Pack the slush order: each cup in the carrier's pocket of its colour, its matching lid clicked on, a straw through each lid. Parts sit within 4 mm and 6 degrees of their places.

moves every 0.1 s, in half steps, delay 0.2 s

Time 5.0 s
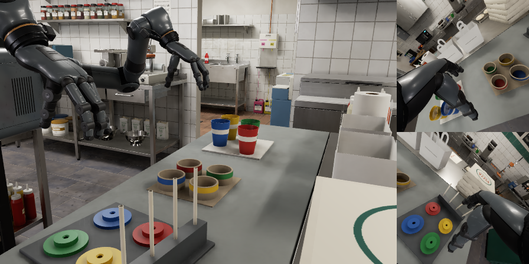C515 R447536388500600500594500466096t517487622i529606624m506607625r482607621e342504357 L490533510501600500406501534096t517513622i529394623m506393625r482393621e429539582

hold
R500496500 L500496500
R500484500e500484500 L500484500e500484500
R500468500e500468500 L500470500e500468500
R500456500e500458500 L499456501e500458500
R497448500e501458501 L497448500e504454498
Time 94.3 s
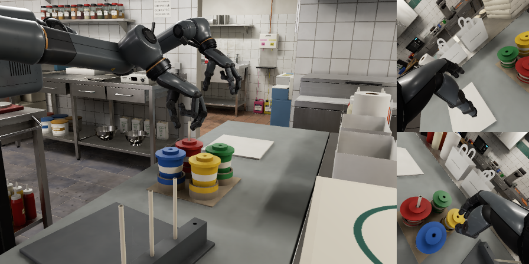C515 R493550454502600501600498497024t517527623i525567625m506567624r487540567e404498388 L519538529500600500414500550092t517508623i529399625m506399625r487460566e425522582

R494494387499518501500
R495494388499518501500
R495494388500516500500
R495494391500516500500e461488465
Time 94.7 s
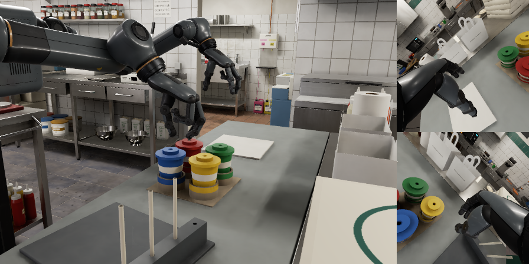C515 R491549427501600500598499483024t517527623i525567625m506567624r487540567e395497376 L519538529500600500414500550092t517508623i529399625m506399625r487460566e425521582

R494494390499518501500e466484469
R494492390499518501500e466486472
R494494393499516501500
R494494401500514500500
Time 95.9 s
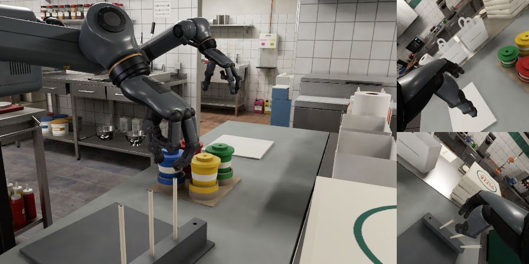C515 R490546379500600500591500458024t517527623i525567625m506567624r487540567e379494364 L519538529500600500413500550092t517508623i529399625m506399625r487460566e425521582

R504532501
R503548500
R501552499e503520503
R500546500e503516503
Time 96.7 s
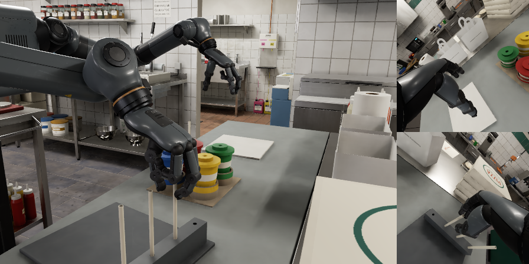C515 R490559380499600500591500459024t517527623i525567625m506567624r487540567e380499365 L519538529500600500414500550092t517508623i529399625m506399625r487460566e425521582

hold
R500500500t504502501i500498500
Rt505505500i500496499
Rt505505500i500496499
Rt504507499i500496499
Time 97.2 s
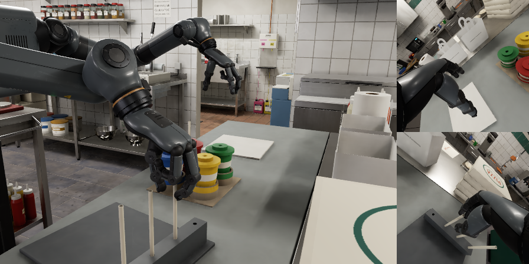C515 R490559379500600500591500458023t518527624i525567625m506567624r487540567e380499365 L519538529500600500413500550092t517508623i529399625m506399625r487460566e425521582

Rt502506499i500496499
Rt502506499i500496499
Rt501506499i500496499
Rt501506499i500496499
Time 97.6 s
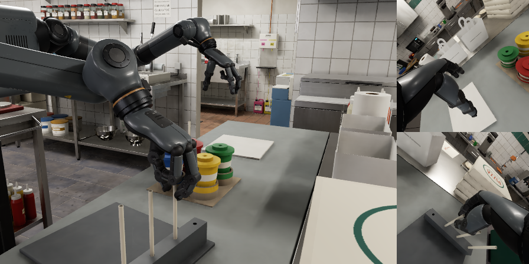C515 R490559379500600500591500458012t524535623i525561623m506567624r487540567e380499365 L519538529500600500413500550092t517508623i529399625m506399625r487460566e425521582

Rt501506498i500496498
Rt501507498
Rt501508498
hold
R500498500t501508497
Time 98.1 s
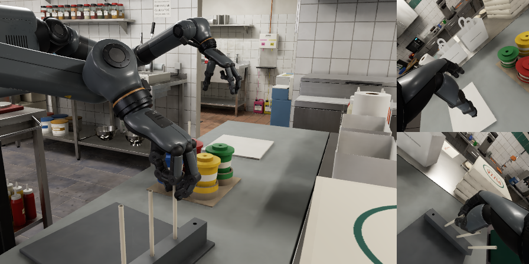C515 R490559379500600500591500458007t525539622i525559622m506567624r487540567e380499365 L519538529500600500413500550092t517508623i529399625m506399625r487460566e425521582

R500486500t501509497
R500470500t501509496
R500452500
R500440506
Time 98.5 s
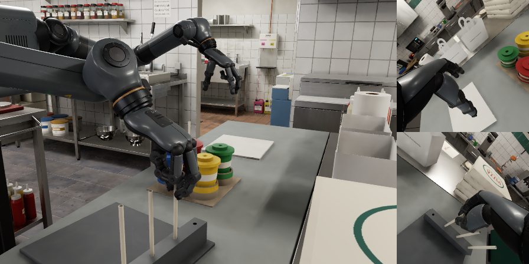C515 R490559379499600500591500458006t525542622i525560623m506567624r487540567e380499365 L519538529500600500413500550092t517508623i529399625m506399625r487460566e425521582

R506430524500496500500
R513430546500492500500
R521444572500488500500e527474518
R525462592500486500500
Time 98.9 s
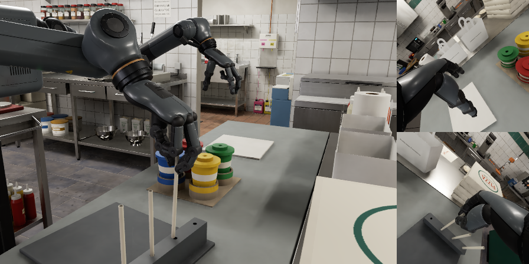C515 R491546381500600500591500459005t525543621i525561623m506567624r487540567e380494364 L519538529500600500414500550092t517508623i529399625m506399625r487460566e425521582

R528474600500488500500
R530478602500488500500
R528480600500486500500
R527478599500486500500e544490544
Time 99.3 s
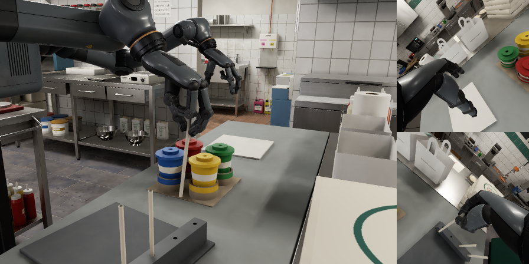C515 R495537397500600500594500467005t525543621i525561623m506567624r487540567e388491370 L519538529500600500414500550092t517508623i529399625m506399625r487460566e425522582

R526480601501486499500e547486550 Le499494501
R527480599501488499500
R528480600500488500500
R527480599500486500500
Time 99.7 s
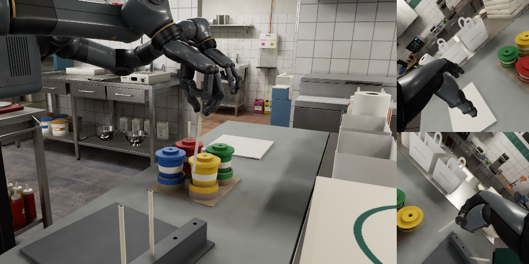C515 R501533419500600500597500477005t525543621i525561623m506567624r487540567e398489380 L519538529500600500413500550092t517508623i529399625m506399625r487460566e425522582

R528478598501486499500
R527478599501486499500e537484573
R527478599500486500500
R527480599501488499500
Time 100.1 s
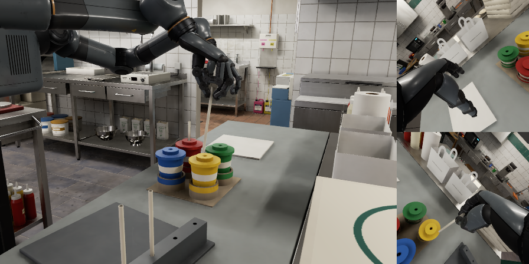C515 R507528443500600500599500487005t525543621i525561623m506567624r487540567e407488394 L519538529500600500413500550092t517508623i529399625m506399625r487460566e425521582

R523490588500490497500
R520500574500490497500
R514510547500492500500
R508516524
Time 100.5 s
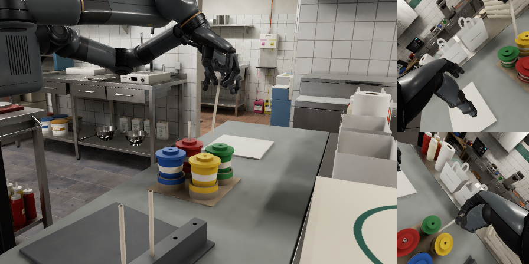C515 R513525464500600500600500497005t525543621i525561623m506567624r487540567e414486411 L519538529500600500413500550092t517508623i529399625m506399625r487460566e425521582

R502514507501498499500
hold
hold
hold
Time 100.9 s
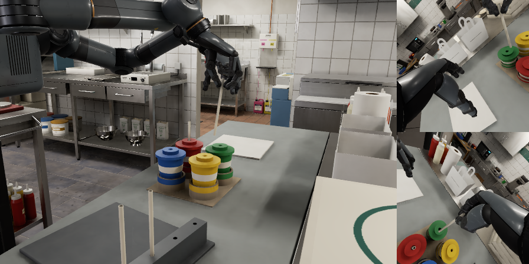C515 R515527471499600500600501501005t525543621i525561623m506567624r487540567e415488419 L519538529500600500413500550092t517508623i529399625m506399625r487460566e425521582

R506504500
R513510498
R520516496
R520520496
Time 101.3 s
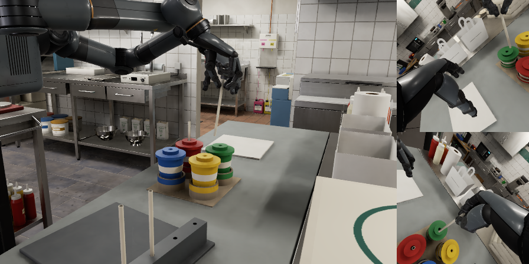C515 R515528471500600500600500501005t525543621i525561623m506567624r487540567e415488419 L519538529500600500414500550092t517508623i529399625m506399625r487460566e425521582

R513520498
R504518498
R500516497
R499516499
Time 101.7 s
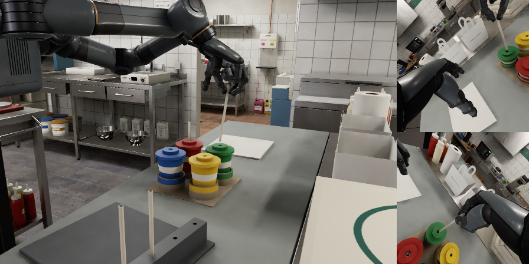C515 R519532470500600500600500501005t525543621i525561623m506567624r487540567e416490423 L519538529500600500414500550092t517508623i529399625m506399625r487460566e425521582

R500518500
R499522501499500499500
R490526502497500495500e499506475
R480532504497500489500e496508456
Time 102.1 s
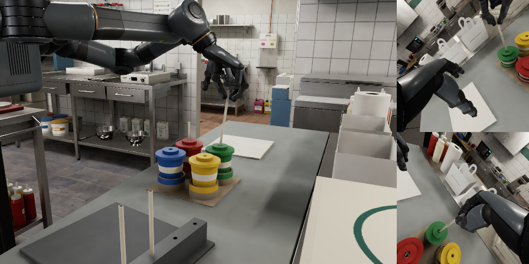C515 R519535470500600500600500501005t525543621i525561623m506567624r487540567e416492423 L519538529500600500414500550092t517508623i529399625m506399625r487460566e425521582

R477542501498500485500e497518452
R480552501499500486500
R489560501500500492500
R496562502
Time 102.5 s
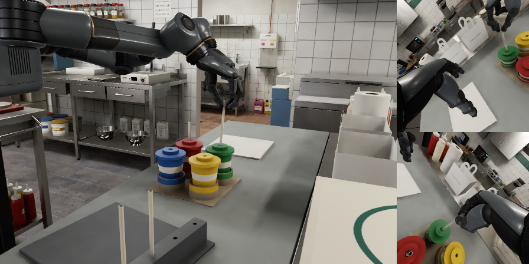C515 R517541471506600498600494501005t525543621i525561623m506567624r487540567e415494416 L519538529500600500413500550092t517508623i529399625m506399625r487460566e425521582

R500556503
R500546500
R499532499
R499518499
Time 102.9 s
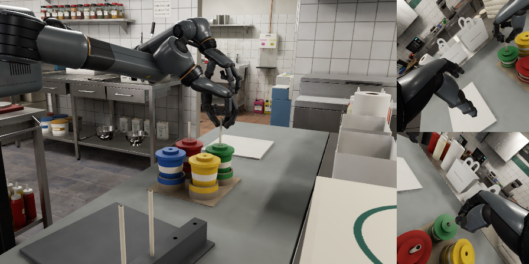C515 R515555471511599498599489501005t525543621i525561623m506567624r487540567e414502414 L519538529500600500414500550092t517508623i529399625m506399625r487460566e425521582

R499508499
hold
hold
hold
